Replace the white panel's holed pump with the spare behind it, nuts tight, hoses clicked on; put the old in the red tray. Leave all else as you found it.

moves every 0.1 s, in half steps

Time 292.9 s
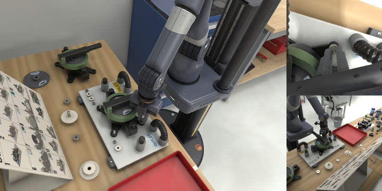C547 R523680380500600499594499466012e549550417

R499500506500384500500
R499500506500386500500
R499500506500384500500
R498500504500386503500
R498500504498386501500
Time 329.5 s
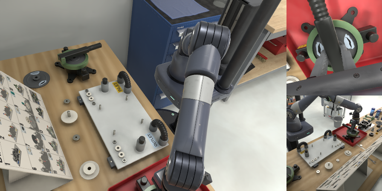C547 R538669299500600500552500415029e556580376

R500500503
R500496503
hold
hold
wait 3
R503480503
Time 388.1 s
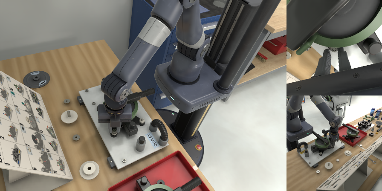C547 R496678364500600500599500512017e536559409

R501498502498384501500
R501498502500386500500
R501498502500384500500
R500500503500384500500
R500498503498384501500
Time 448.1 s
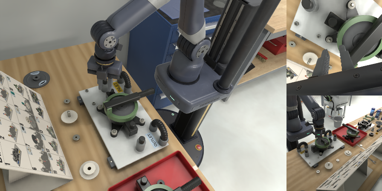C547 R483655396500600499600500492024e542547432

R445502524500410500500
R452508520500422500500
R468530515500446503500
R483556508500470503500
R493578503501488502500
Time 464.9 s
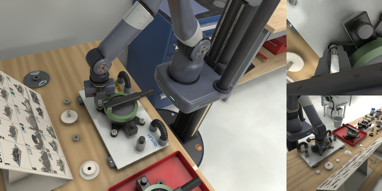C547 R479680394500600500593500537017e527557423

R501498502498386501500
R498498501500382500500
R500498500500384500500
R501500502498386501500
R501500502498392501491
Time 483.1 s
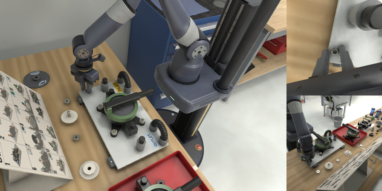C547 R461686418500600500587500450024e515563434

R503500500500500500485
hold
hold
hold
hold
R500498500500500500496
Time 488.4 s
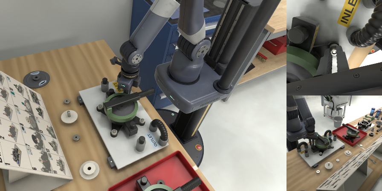C547 R506680410500600500546500589012e542547431

R500500503500616500500
R500500503500618500500
R500500503502616499500
R500500503502616499500
R500500503500616500500
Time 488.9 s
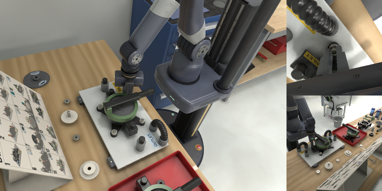C547 R506680410500600500600500500012e542547431

R501500502500616500500
R501500502502616499500
R501500502502614499500
R501500502500616500500
R501500502500616500500
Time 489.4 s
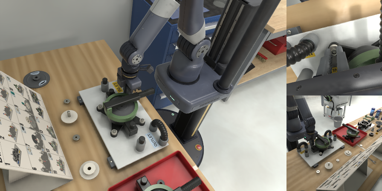C547 R506680410500600500556500417012e542547431

R501500502500616500500
R501500502500616500500
R500500503500614500500
R500500503500616500500
R500500503500614500500
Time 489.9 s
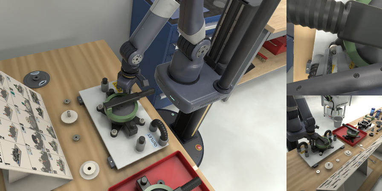C547 R506680410500600500442500418012e542547431

R500500503500614500500
R500500503500616500500
R500500503500616500500
R500500503500614500500
R500500503500590500510
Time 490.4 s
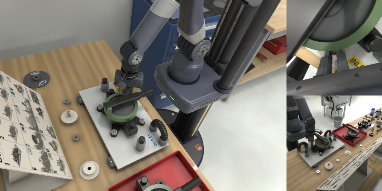C547 R506680410500600500401500514012e542547431

R500500503500542500505
hold
hold
R500500500500472500500
R500500500500426500500
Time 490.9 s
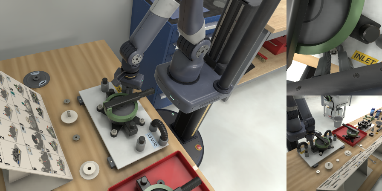C547 R506680410500600500405500530017e542548431

R500498500500396500500
R501498502500388500500
R501498502500384500500
R501500502500384500500
R500500500500386500500
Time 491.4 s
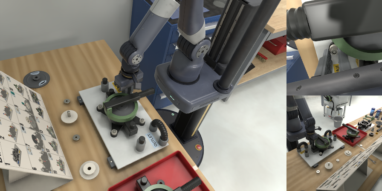C547 R506680410500600500430500429017e542548431

R501500502500384500500
R500500503499384498500
R500498503499384498500
R500498500498386501500
R500500500498386501500
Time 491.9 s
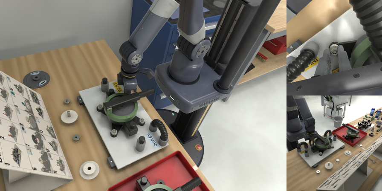C547 R506680410500600500521500402017e542547431

R501500502500386500500
R500500503500386500500
R501498502500386500500
R500498500500384500500
R500500500498386501500
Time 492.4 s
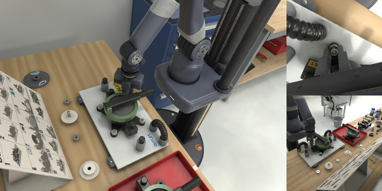C547 R506680410500600500599500483017e542548431

R500500503498384501500
R500500503500384500500
R500498500500384500500
R500500500500386500500
R501500502498384501500
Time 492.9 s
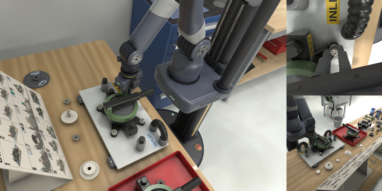C547 R506680410500600500560500580017e542548431

R501500502498386501500
R501498502498386501500
R501498502500412500491
R500500503500458500500
R500500503500490500500
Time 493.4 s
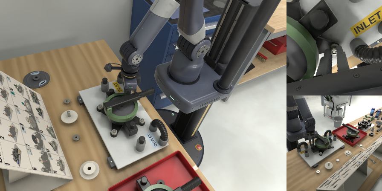C547 R506680410500600500480500598013e542547431

hold
R500500503500526500500
R500500503500574500496
R500500503500606500500
R500500503502616499500
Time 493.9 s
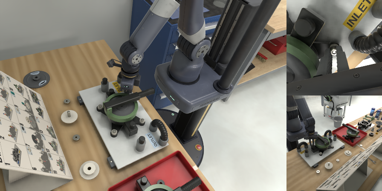C547 R506680410500600499525501597012e542547431

R500500503502618499500
R500500503502618499500
R500500503500618500500
R500500503502616499500
R500500503502616499500
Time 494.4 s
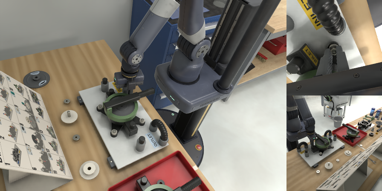C547 R506680409500600500598500522012e542548431

R500500503502616499500
R500500503500618500500
R500500503500618500500
R500500503502618499500
R500500503502616499500
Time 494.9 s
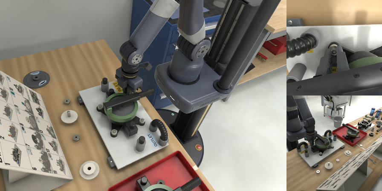C547 R506680409500600499572500430012e542548431

R500500503500614500500
R500500503500616500500
R501500502502614499500
R501500502502614499500
R501500502500614500500
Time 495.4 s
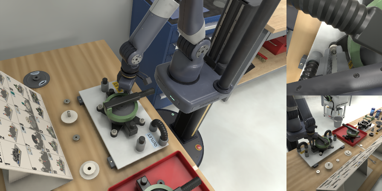C547 R506680410500600500462500408012e542548431

R501500502500616500500
R501500502500616500500
R501500502500616500500
R501500502500616500500
R501500502500614500500
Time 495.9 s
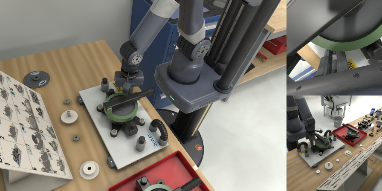C547 R506680410500600500402500481012e542548431

R500500503500590500510
R500500503500542500505
hold
hold
R500498500500500500500
hold
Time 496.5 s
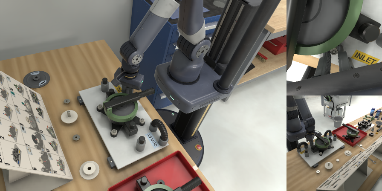C547 R506680410500600500405500532017e542548431

hold
hold
R501500502500452500500
R501500502500402500500
R501500502500384500500
R500500500500386500500
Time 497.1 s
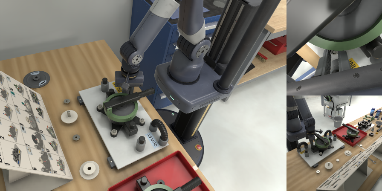C547 R506680410500600500403500475017e542548431

R500498500500384500500
R500498500500384500500
R500500503500386500500
R500500503499386498500
R501500502499386498500
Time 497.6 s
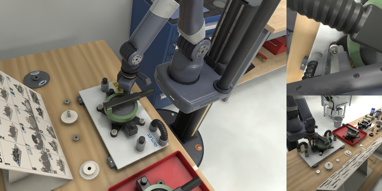C547 R506680410500600500478500403017e542548431

R501498502498386501500
R501498502498386501500
R500500500500384500500
R498500501500384500500
R500498503500384500500
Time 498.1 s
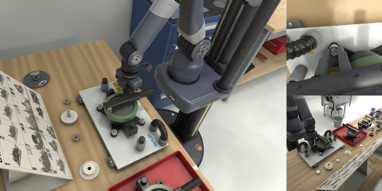C547 R506680410500600500576500435017e541548431

R501498502500386500500
R500500500498386501500
R500500500498386501500
R501500502500386500500
R501500502500384500500
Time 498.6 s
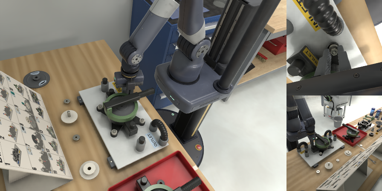C547 R506680410500600500593500537017e542548431

R501498502498384501500
R501498502498386501500
R498500501500384500500
R498500501500386500500
R501498502498392501491
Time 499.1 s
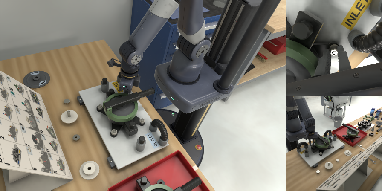C547 R506680410500600500509500600017e541548431

R501498502498434501500
hold
hold
R500500503500508500500
R500500503500548500500
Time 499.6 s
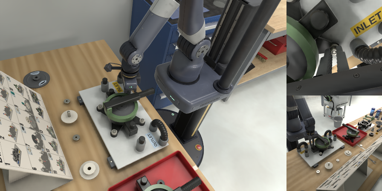C547 R506680410500600500481500598012e542548431

R500500503502592499500
R500500503502612499500
R500500503501616502500
R500500503501618502500
R500500503502616499500
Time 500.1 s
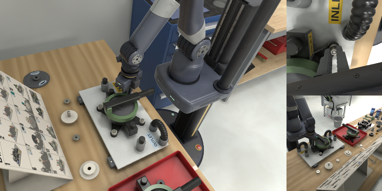C547 R506680410499600500572501569012e542547431

R500500503502616499500
R500500503500616500500
R500500503500618500500
R500500503500616500500
R500500503502616499500
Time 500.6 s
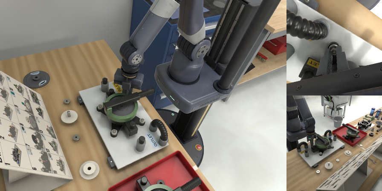C547 R506680410500600500595500467012e542548431

R500500503502614499500
R500500503500616500500
R500500503500616500500
R500500503500618500500
R500500503500614500500
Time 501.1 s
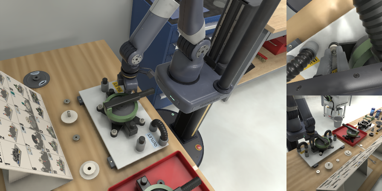C547 R506680410500600500525500403012e542548431

R500500503500614500500
R500500503502616499500
R500500503502618499500
R500500503500616500500
R500500503500616500500
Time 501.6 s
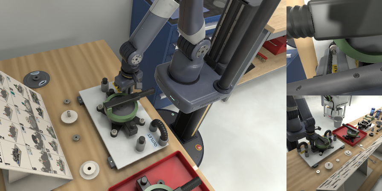C547 R506680410500600500419500441012e542548431

R500500503500616500500
R500500503502616499500
R500500503502606499510
R500500503500568500505
R501500502500524500500
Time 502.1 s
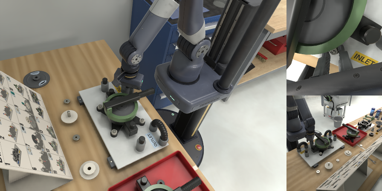C547 R506680410500600500404500528021e541548431

hold
R500498500500492500500
R498498501500452500500
R500500503500408500500
R501500502500388500500
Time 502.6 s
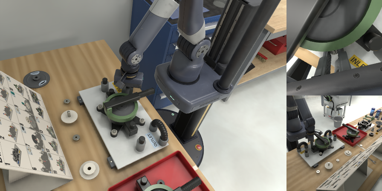C547 R506680410500600500400500497017e541548431

R501500502498384501500
R500498500498386501500
R501498502500386500500
R500500500500384500500
R500500500500384500500
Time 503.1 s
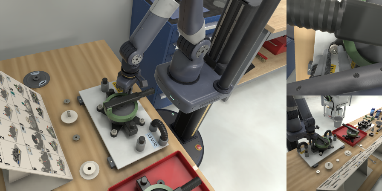C547 R506680410500600500457500410017e542548431

R501500502500386500500
R501498502498386501500
R501498502498386501500
R498500501500384500500
R498500501500386500500
